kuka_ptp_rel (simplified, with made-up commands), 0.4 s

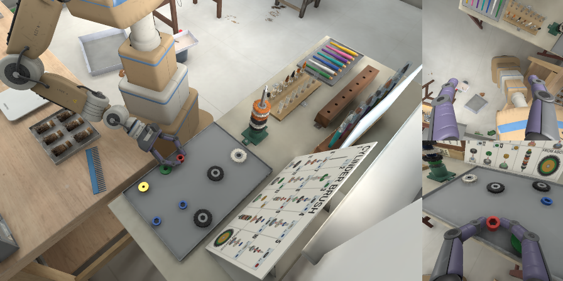R joints -29 46 -17 98 17 -8 133, 362 -437 18, 87 0 -49, 0 -100 0, 21, tips 0 -18 146, 0 19 146. L joints 148 -1 -146 66 -78 73 -138, 421 213 479, 0 0 -100, 0 -100 0, 126, tips 0 75 146, 0 -74 147. Torso joints 575. Base. Camera 622 -822 804, -20 51 -83, 93 37 1

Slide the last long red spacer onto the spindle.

R: PTP_REL {A1 -1.68, A2 1.55, A3 1.26, A4 3.22, A5 0.04, A6 -1.94, A7 0.63}
R: GRIP(5.5)
